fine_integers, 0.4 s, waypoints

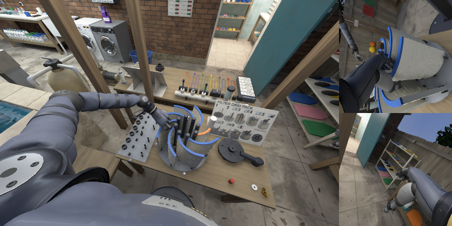R 614 -681 1093, 45 -21 -87, 70 -52 49, 96, tips 15 -12 123, 21 105 124, 4 106 125, -13 101 123, -29 97 106. L 500 166 967, 37 -31 -87, 59 81 -4, 34, tips 15 -22 124, 23 -71 125, 6 -71 126, -10 -40 66, -22 -39 59. Base. Head 18 51. Camera 123 23 1584, 60 19 -78, 31 -95 0
61427,-68149,109301,23934,12418,4414,9600,1475,-1190,12308,2147,10512,12396,402,10592,12537,-1250,10092,12258,-2885,9676,10630,49998,16564,96701,8091,25325,-2576,3431,1493,-2180,12398,2319,-7106,12508,615,-7116,12552,-1011,-4012,6581,-2161,-3855,5950,0,0,0,3139,8884

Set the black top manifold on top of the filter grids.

61285,-66093,108301,23934,12417,4415,7719,1480,153,12417,2147,9132,12489,382,9304,12508,-1269,9242,12171,-2761,9458,10745,49998,16564,98701,8091,25326,-2577,3488,1491,-2175,12393,2320,-7137,12489,618,-7058,12546,-1015,-3992,6572,-2113,-3862,5934,2,0,-1,3134,8884
